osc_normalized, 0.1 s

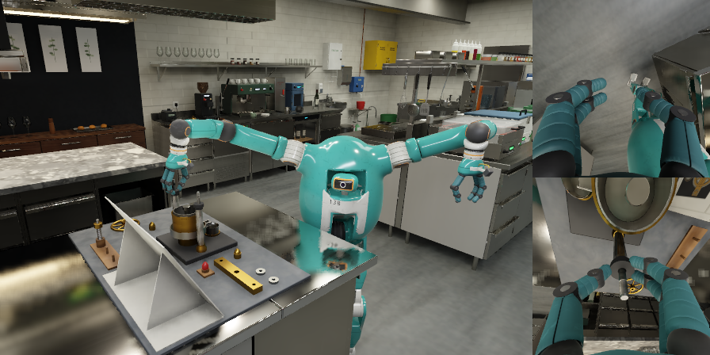R 362 -676 218, -4 -17 -98, 87 -49 4, 24, tips 0 -21 145, 12 19 146, -12 21 147. L 364 385 217, -1 0 -100, 27 -96 0, 40, tips 0 29 145, 12 -28 146, -12 -28 146. Base. Camera 1593 -232 658, -95 -7 -30, -8 100 0

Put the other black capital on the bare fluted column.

[0.000, 0.000, 0.000, 0.000, 0.000, 0.000, 0.85, 0.000, -0.041, 0.019, 0.000, 0.030, 0.012, 0.000, 0.037, 0.016, 0.000, 0.000, 0.000, 0.000, 0.000, 0.000, 0.36, 0.000, 0.000, 0.000, 0.000, 0.000, 0.000, 0.000, 0.000, 0.000, 0.000, 0.000, 0.000]
